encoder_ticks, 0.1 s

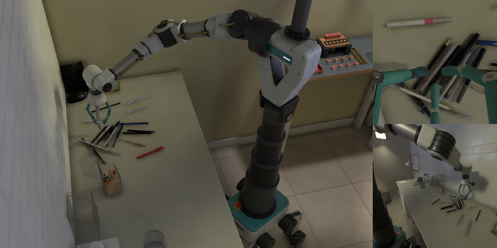R joints 30 63 -44 72 69 -70 -115, 495 -628 69, 5 -1 -100, -45 89 -3, 26, tips 0 -20 200, 17 10 200, -17 10 199. Torso joints 495. Base. Camera 1093 723 1554, -44 -53 -72, -77 64 0
2386,2762,1552,2871,2836,1249,744,26,0,-20,200,17,10,200,-17,10,199,495,0,0,2048

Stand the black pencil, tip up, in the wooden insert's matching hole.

2425,2732,1544,2806,2835,1206,743,26,0,-20,200,17,10,200,-17,10,199,495,0,0,2048
